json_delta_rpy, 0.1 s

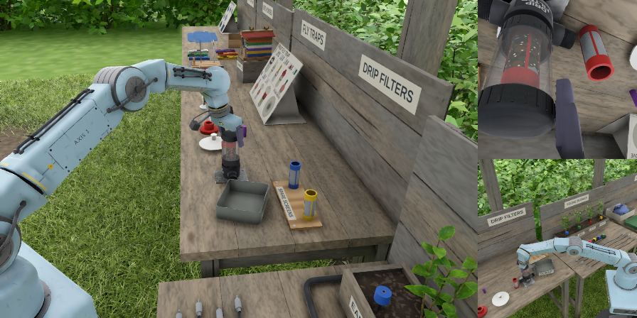R 794 37 141, 21 -4 -98, 16 99 0, 69. Camera -60 -641 669, 71 51 -49, 59 -81 1

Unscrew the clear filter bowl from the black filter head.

{"arm": {"position": {"x": 2.8, "y": -2.0, "z": -0.6}, "rotation": {"roll": 0.0, "pitch": -0.2, "yaw": -7.3}}}
